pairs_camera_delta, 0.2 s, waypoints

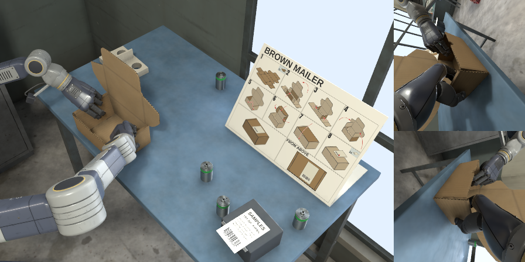R -186 40 1333, 47 18 87, -68 -55 48, 3, tips 16 44 122, 23 63 123, 8 63 124, -10 44 56, -22 42 51. L -330 -66 1426, 37 32 88, -69 -53 48, 18, tips 15 -32 123, 23 -66 125, 6 -63 126, -10 -41 60, -21 -41 54. Base. Camera 1864, 0 -67 -75

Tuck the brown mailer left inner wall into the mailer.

R: position x=+0 y=+13 z=+8 rotation rx=-0.6 ry=-0.4 rz=-0.4 grip=-3 thumb thumb_x=+4 thumb_y=+31 thumb_z=-20 index index_x=-1 index_y=-10 index_z=-4 middle middle_x=-2 middle_y=-17 middle_z=-8 ring ring_x=+0 ring_y=-2 ring_z=+0 little little_x=+0 little_y=+0 little_z=+0 | L: position x=-1 y=-3 z=-1 rotation rx=-0.1 ry=-0.4 rz=-0.2 grip=-14 thumb thumb_x=+3 thumb_y=-24 thumb_z=-9 index index_x=-1 index_y=+10 index_z=-3 middle middle_x=-1 middle_y=+16 middle_z=-7 ring ring_x=-1 ring_y=+0 ring_z=-1 little little_x=+0 little_y=+0 little_z=+0 | base forward=+0 left=+0 turn_left=+0.0
